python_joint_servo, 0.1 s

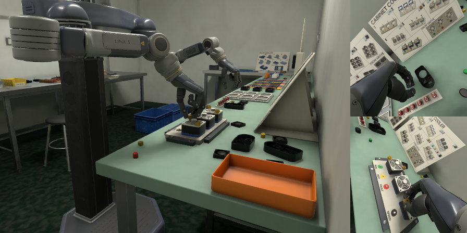R joints 50 89 -93 111 72 -54 27, 460 -94 69, -1 -1 -100, 77 64 -1, 7, tips 15 36 124, 24 57 125, 6 57 125, -10 42 56, -22 41 51. L joints 90 74 -76 106 71 -71 12, 450 405 98, 0 0 -100, -100 0 0, 22, tips 16 -28 125, 24 -65 125, 6 -65 125, -10 -40 66, -22 -40 59. Torso joints 476. Base. Camera 774 -791 267, -45 85 -26, 88 47 0
right.servo_j([0.867, 1.549, -1.628, 1.945, 1.254, -0.944, 0.477])
right.gripper.move(0.007)
right.move_thumb(0.015, 0.036, 0.124)
right.move_index(0.024, 0.057, 0.125)
right.move_middle(0.006, 0.057, 0.125)
right.move_ring(-0.010, 0.042, 0.056)
right.move_little(-0.022, 0.041, 0.051)
left.servo_j([1.575, 1.294, -1.318, 1.849, 1.235, -1.246, 0.210])
left.gripper.move(0.022)
left.move_thumb(0.016, -0.028, 0.125)
left.move_index(0.024, -0.065, 0.125)
left.move_middle(0.006, -0.065, 0.125)
left.move_ring(-0.010, -0.040, 0.066)
left.move_little(-0.022, -0.040, 0.059)
torso.move(0.476)
base.move(0.000, 0.000, 0.000)

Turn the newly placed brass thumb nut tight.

right.servo_j([0.783, 1.550, -1.632, 2.021, 0.990, -1.147, 1.014])
right.gripper.move(0.000)
right.move_thumb(0.015, 0.047, 0.120)
right.move_index(0.022, 0.050, 0.123)
right.move_middle(0.006, 0.052, 0.122)
right.move_little(-0.021, 0.041, 0.052)
left.servo_j([1.575, 1.295, -1.317, 1.850, 1.235, -1.246, 0.210])
left.move_thumb(0.015, -0.028, 0.125)
left.move_middle(0.006, -0.066, 0.125)
left.move_little(-0.021, -0.040, 0.059)
